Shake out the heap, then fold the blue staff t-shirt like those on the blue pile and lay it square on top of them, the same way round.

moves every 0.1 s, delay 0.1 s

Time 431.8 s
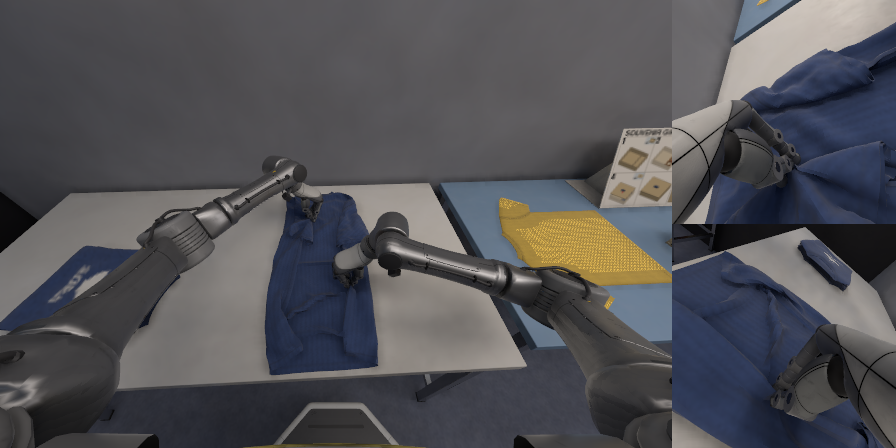C548 R507659337505600500400505498000t517541635i521555636m506553635r489551631e606608298 L475656405487599495408486464000t520444631i529441637m505459629r489448631e419594323 E500546

R500500499t503525490 Lt503474484
Rt503525490 Lt503474484
Rt503525490 Lt503474484
Rt503525490 Lt503474484
R499500499t503525490 Lt503474484
Rt503525490 Lt503474484
R500500499t503525490 Lt503474484
Rt503525490 Lt503474484
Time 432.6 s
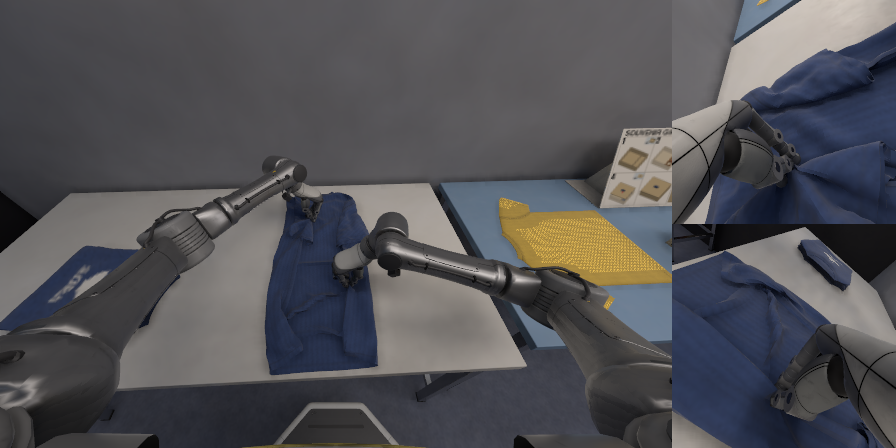C548 R507659337505600500400505498000t517542635i520556636m506553635r489551631e605609298 L475656405487599495408486464000t520444631i529441637m505459629r489448631e419594323 E500546

Rt503525490 Lt503474484
Rt503525490 Lt503474484
Rt503525490 Lt503474484
Rt503525490 Lt503474484
Rt503525490 Lt503474484
Rt503525490 Lt503474484
Rt503525490 Lt503474484
Rt503525490 Lt503474484
R499497499t503525490 Lt503474484
R497493498t503525490 Lt503474484
R497490498t503525490 Lt503474484
R496490499t503525490 Lt503474484
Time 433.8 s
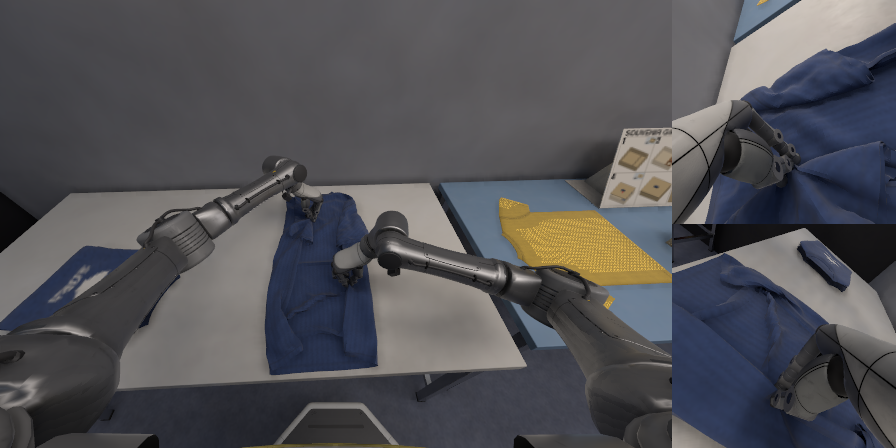C548 R506658337505600500400505498000t517542635i520556636m506553635r489551632e605608298 L475656405487599495408486464000t520444631i529441637m505459629r489448631e419594323 E500546

R495492499t503525490 Lt503474484
R492495499t503525490 Lt503474484
R491497499t503525490 Lt503474484
R491498499t503525490 Lt503474484
